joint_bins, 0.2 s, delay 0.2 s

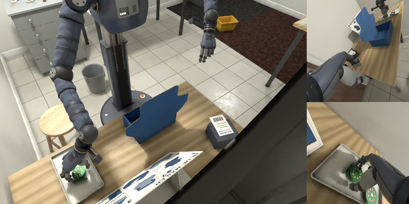R joints 33 38 -29 56 9 -79 94, 547 -550 809, 0 0 -100, 2 -100 0, 65, tips 15 6 125, 24 87 126, 6 86 125, -10 40 66, -21 39 60. L joints 54 85 -78 123 83 -25 -11, 433 271 994, 13 -12 -98, -70 70 -18, 32, tips 15 -24 124, 24 -70 125, 6 -70 125, -10 -40 66, -21 -39 59. Torso joints 790. Base. Camera 991 -485 1665, -52 39 -76, 59 81 1

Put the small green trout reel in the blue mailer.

128 128 128 128 128 128 128 101 128 125 127 128 131 127 128 132 127 128 128 128 128 128 127 128 128 128 128 128 128 128 85 128 128 128 128 128 128 128 128 128 128 128 128 128 128 128 128 128 128 128
